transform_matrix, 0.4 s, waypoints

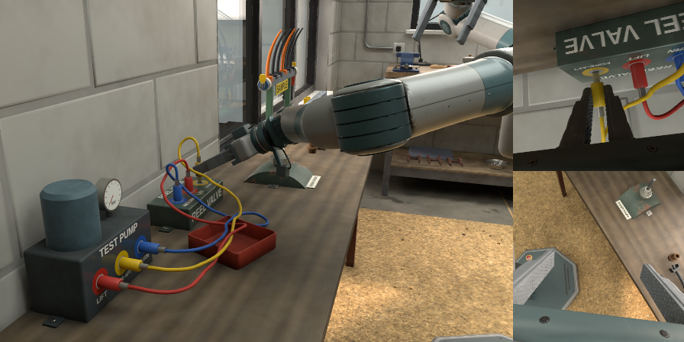R 358 -53 381, 14 49 -86, 97 -26 1, 128. L 664 542 89, 83 24 -49, -28 96 0, 17. Camera -134 1295 438, 61 -73 -31, -76 -64 1
right matrix: 0.219 0.966 0.139 0.358 0.833 -0.259 0.488 -0.053 0.508 0.009 -0.861 0.381; gripper: 0.128
left matrix: -0.475 -0.279 0.834 0.664 -0.138 0.960 0.243 0.542 -0.869 0.000 -0.495 0.089; gripper: 0.017

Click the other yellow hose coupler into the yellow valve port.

right matrix: 0.218 0.966 0.139 0.358 0.833 -0.259 0.488 -0.053 0.508 0.009 -0.861 0.381
left matrix: -0.478 -0.279 0.833 0.664 -0.140 0.960 0.242 0.541 -0.867 -0.001 -0.498 0.057; gripper: 0.000
